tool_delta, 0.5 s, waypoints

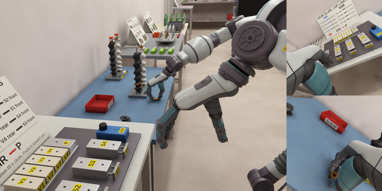R 56 643 1425, 0 100 1, -99 0 13, 15, tips 22 38 153, 34 73 154, 9 73 155. L 108 335 505, 0 100 0, 100 0 0, 119, tips 22 14 152, 30 -130 154, 6 -130 154. Base. Camera 664, -1 40 92, 100 4 0

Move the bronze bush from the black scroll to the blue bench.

R499501488500500500513t500493500i500509500m500510500 L500500500 B500500500
